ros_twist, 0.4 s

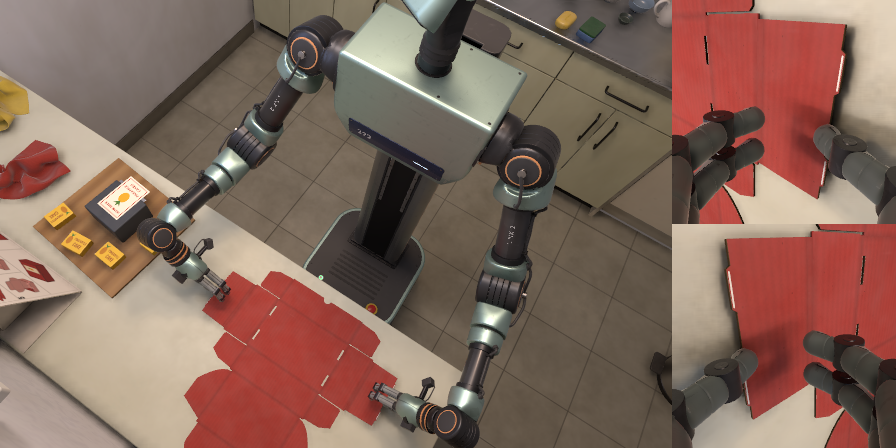R 516 -233 42, 0 60 -80, 0 80 60, 29, tips 0 -26 146, 12 20 147, -12 20 147. L 511 259 42, 0 -60 -80, 0 80 -60, 32, tips 0 28 147, 12 -20 147, -12 -20 147. Base. Camera 715 147 1244, -40 -17 -90, -53 84 8

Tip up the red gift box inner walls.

right_twist: {linear: {x: -0.001, y: 0.029, z: 0.061}, angular: {x: 0.00, y: 0.00, z: 0.00}}
right_gripper: {position: 0.014}
right_thumb: {thumb_x: 0.000, thumb_y: 0.010, thumb_z: -0.003}
right_index: {index_x: 0.000, index_y: 0.000, index_z: 0.000}
right_middle: {middle_x: 0.000, middle_y: 0.000, middle_z: 0.000}
left_twist: {linear: {x: -0.002, y: -0.031, z: 0.058}, angular: {x: 0.00, y: 0.00, z: 0.00}}
left_gripper: {position: 0.016}
left_thumb: {thumb_x: 0.000, thumb_y: -0.012, thumb_z: -0.004}
left_index: {index_x: 0.000, index_y: 0.000, index_z: 0.000}
left_middle: {middle_x: 0.000, middle_y: 0.000, middle_z: 0.000}
cmd_vel: {linear: {x: 0.000, y: 0.000}, angular: {z: 0.000}}
